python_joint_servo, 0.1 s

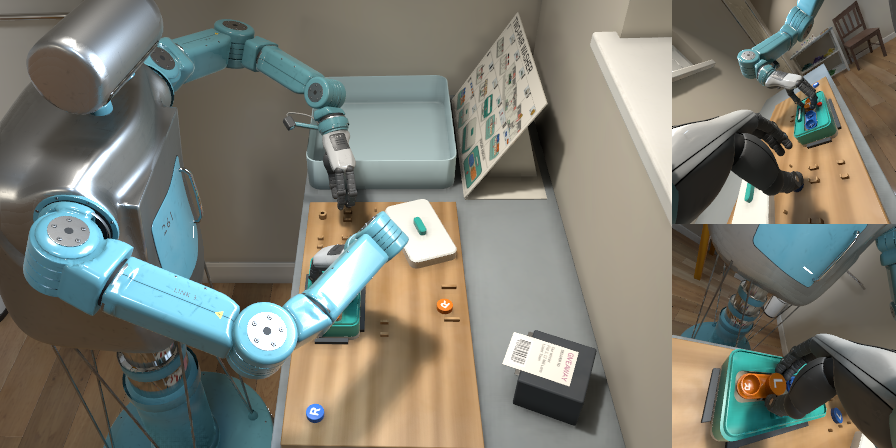R joints 70 15 -73 76 100 -90 -87, 417 -25 81, 0 0 -100, -81 59 0, 33, tips 15 23 124, 24 71 126, 7 71 125. L joints 53 69 -60 115 104 -43 -36, 421 197 129, 0 -25 -97, -42 88 -23, 36, tips 15 -22 124, 24 -72 125, 6 -72 125. Torso joints 308. Base. Camera 514 -891 1067, -7 73 -68, 100 5 -5
right.servo_j([1.230, 0.265, -1.280, 1.322, 1.745, -1.569, -1.517])
right.gripper.move(0.033)
right.move_thumb(0.015, 0.023, 0.124)
right.move_index(0.024, 0.071, 0.126)
right.move_middle(0.007, 0.071, 0.125)
left.servo_j([0.922, 1.198, -1.047, 2.004, 1.807, -0.753, -0.623])
left.gripper.move(0.036)
left.move_thumb(0.015, -0.022, 0.124)
left.move_index(0.024, -0.072, 0.125)
left.move_middle(0.006, -0.072, 0.125)
torso.move(0.308)
base.move(0.000, 0.000, 0.000)

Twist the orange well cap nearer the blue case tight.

right.servo_j([1.227, 0.265, -1.282, 1.323, 1.742, -1.566, -1.516])
right.gripper.move(0.032)
right.move_thumb(0.015, 0.024, 0.124)
left.move_thumb(0.015, -0.021, 0.124)
left.move_index(0.023, -0.072, 0.125)
